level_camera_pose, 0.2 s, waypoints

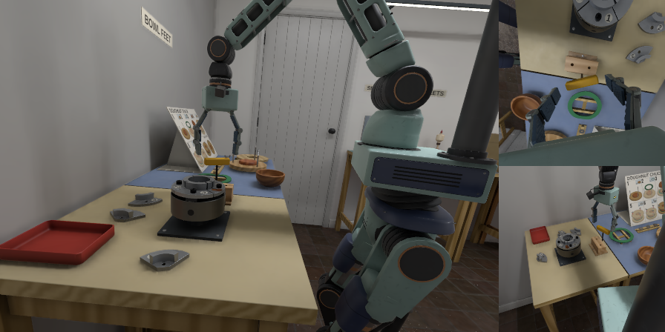R -89 115 686, 0 100 0, -92 0 -40, 104. Base. Camera 268, 2 22 97, 100 -8 0
R478529422500600500408500460104 B500500500

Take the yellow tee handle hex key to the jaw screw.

R478533422500600500408500461104
